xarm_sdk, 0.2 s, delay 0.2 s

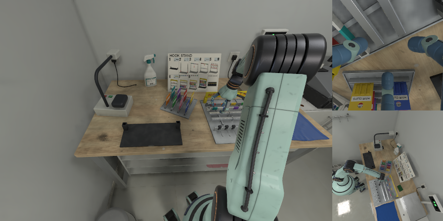R 337 -393 116, 9 8 -99, -2 100 8, 57, tips 0 -36 146, 32 18 146, -31 18 147. Base. Camera 43 168 626, 60 -37 -71, -52 -85 0
arm.set_servo_cartesian([337.3, -393.1, 116.2, 175.4, 5.4, -179.4])
arm.set_gripper_position(339)
arm.move_thumb(0.0, -36.0, 146.1)
arm.move_index(31.8, 18.2, 146.2)
arm.move_middle(-31.5, 18.1, 146.5)
base.move(0.0, 0.0, 0.0)

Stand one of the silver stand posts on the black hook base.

arm.set_servo_cartesian([284.4, -457.2, 74.6, 179.2, 1.4, -179.0])
arm.move_index(31.9, 18.2, 146.2)
arm.move_middle(-31.6, 18.1, 146.4)
base.move(0.1, -0.2, 0.0)
